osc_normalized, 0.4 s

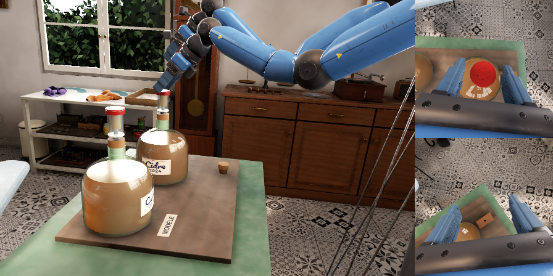R 756 -287 410, 58 -28 -76, -43 -90 0, 80. L 755 -103 327, 64 -11 -76, -18 -98 0, 61. Base. Camera 517 861 483, 9 -95 -31, -99 -11 5

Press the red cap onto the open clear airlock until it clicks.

[0.000, 0.000, 0.000, 0.000, 0.000, 0.000, -0.70, -0.242, 0.013, 0.171, 0.003, 0.010, -0.001, -0.80, 0.000, 0.000, 0.000]
